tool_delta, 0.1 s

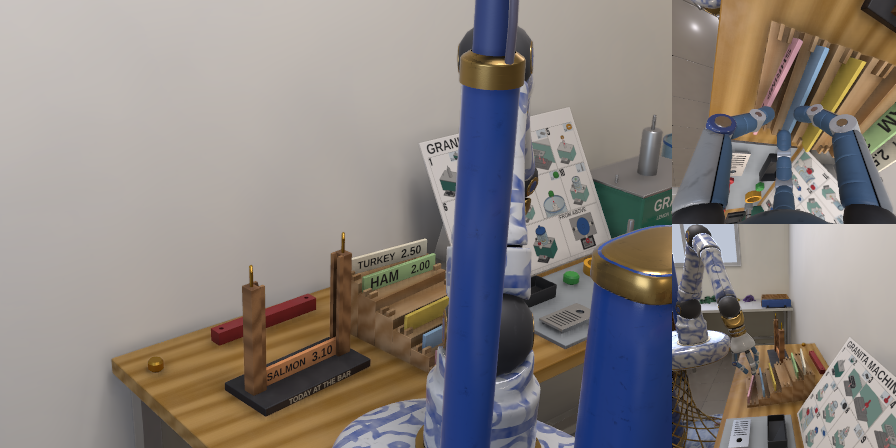R 243 761 1497, -14 97 19, -50 -24 83, 27, tips 0 -21 146, 19 11 147, -19 11 147. Base. Camera 865, 0 38 92, 100 -1 0

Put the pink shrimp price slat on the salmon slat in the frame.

R495493527499499494501t500500500i500500500m500500500 B500500500
